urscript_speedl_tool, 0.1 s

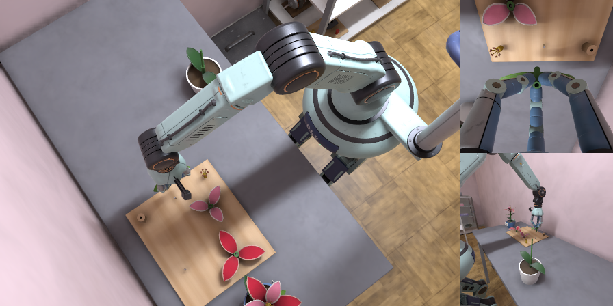R -161 1211 296, -1 100 -1, -100 -1 -9, 7, tips 0 -11 146, 10 6 146, -10 6 146. Base. Camera 2160, 0 96 29, 100 0 0

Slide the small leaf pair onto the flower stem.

speedl(in_tool([-0.192, -0.040, -0.143, 0.00, 0.00, 0.00]), a=5)
rq_move(255)
set_thumb([0.000, 0.000, 0.000])
set_index([0.000, 0.000, 0.000])
set_middle([0.000, 0.000, 0.000])
set_base([0.000, 0.000, 0.00])
